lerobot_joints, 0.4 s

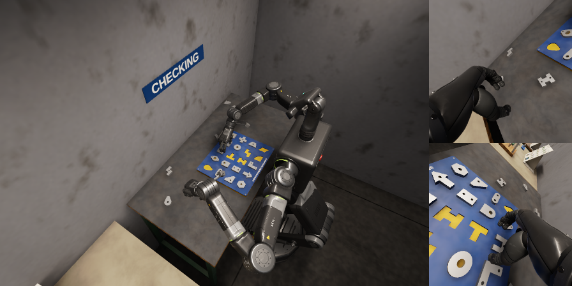R joints 86 34 -96 101 101 -47 -29, 417 -10 924, 1 1 -100, 1 100 1, 66, tips 15 6 124, 23 87 125, 6 87 125, -10 40 66, -22 39 59. L joints 115 105 -95 126 88 -72 13, 332 419 1067, 0 0 -100, -98 18 0, 44, tips 15 -17 124, 24 -76 125, 7 -76 125, -10 -40 66, -21 -39 59. Torso joints 314. Base. Camera -47 797 2050, 37 -54 -76, -84 -54 -3
{"right_j1.pos": 86.0, "right_j2.pos": 33.5, "right_j3.pos": -96.5, "right_j4.pos": 100.9, "right_j5.pos": 100.8, "right_j6.pos": -47.1, "right_j7.pos": -29.1, "right_grip.pos": 69, "right_thumb_x.pos": 14.5, "right_thumb_y.pos": 5.9, "right_thumb_z.pos": 124.3, "right_index_x.pos": 23.5, "right_index_y.pos": 87.1, "right_index_z.pos": 125.4, "right_middle_x.pos": 6.2, "right_middle_y.pos": 87.3, "right_middle_z.pos": 125.3, "right_ring_x.pos": -9.9, "right_ring_y.pos": 40.1, "right_ring_z.pos": 65.9, "right_little_x.pos": -21.7, "right_little_y.pos": 39.5, "right_little_z.pos": 59.1, "left_j1.pos": 115.0, "left_j2.pos": 104.7, "left_j3.pos": -94.9, "left_j4.pos": 126.4, "left_j5.pos": 88.2, "left_j6.pos": -71.8, "left_j7.pos": 12.7, "left_grip.pos": 45, "left_thumb_x.pos": 15.0, "left_thumb_y.pos": -17.2, "left_thumb_z.pos": 124.1, "left_index_x.pos": 24.1, "left_index_y.pos": -76.0, "left_index_z.pos": 125.0, "left_middle_x.pos": 6.6, "left_middle_y.pos": -75.7, "left_middle_z.pos": 125.2, "left_ring_x.pos": -9.9, "left_ring_y.pos": -40.1, "left_ring_z.pos": 65.8, "left_little_x.pos": -21.1, "left_little_y.pos": -38.8, "left_little_z.pos": 59.3, "t1.pos": 314.4, "forward.pos": 0.0, "left.pos": 0.0, "turn_left.pos": 0.0}

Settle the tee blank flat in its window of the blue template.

{"right_j1.pos": 83.9, "right_j2.pos": 37.2, "right_j3.pos": -94.1, "right_j4.pos": 87.4, "right_j5.pos": 104.0, "right_j6.pos": -48.2, "right_j7.pos": -33.7, "right_grip.pos": 69, "right_thumb_x.pos": 14.6, "right_thumb_y.pos": 6.1, "right_thumb_z.pos": 124.3, "right_index_x.pos": 23.4, "right_index_y.pos": 86.6, "right_index_z.pos": 125.4, "right_middle_x.pos": 6.1, "right_middle_y.pos": 86.8, "right_middle_z.pos": 125.3, "right_ring_x.pos": -9.9, "right_ring_y.pos": 40.7, "right_ring_z.pos": 65.8, "right_little_x.pos": -21.6, "right_little_y.pos": 39.5, "right_little_z.pos": 59.1, "left_j1.pos": 115.0, "left_j2.pos": 104.7, "left_j3.pos": -94.9, "left_j4.pos": 126.3, "left_j5.pos": 88.2, "left_j6.pos": -71.8, "left_j7.pos": 12.6, "left_grip.pos": 45, "left_thumb_x.pos": 15.1, "left_thumb_y.pos": -16.5, "left_thumb_z.pos": 124.1, "left_index_x.pos": 24.2, "left_index_y.pos": -76.0, "left_index_z.pos": 125.0, "left_middle_x.pos": 6.6, "left_middle_y.pos": -75.6, "left_middle_z.pos": 125.2, "left_ring_x.pos": -10.0, "left_ring_y.pos": -40.1, "left_ring_z.pos": 65.7, "left_little_x.pos": -20.8, "left_little_y.pos": -38.8, "left_little_z.pos": 59.2, "t1.pos": 314.5, "forward.pos": 0.0, "left.pos": 0.2, "turn_left.pos": 0.0}
